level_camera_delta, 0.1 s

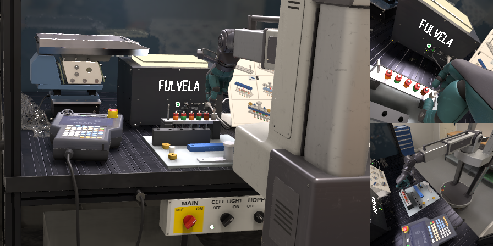R 99 380 1859, -11 99 -6, -13 5 99, 10, tips 18 28 104, 18 68 106, 6 36 87, -9 31 78, -18 32 70. Base. Camera 509, 1 23 97, 100 -6 0

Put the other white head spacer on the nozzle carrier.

R476517462499518497499t500499500i500500500m500500499r500500500l500500500 B500500500
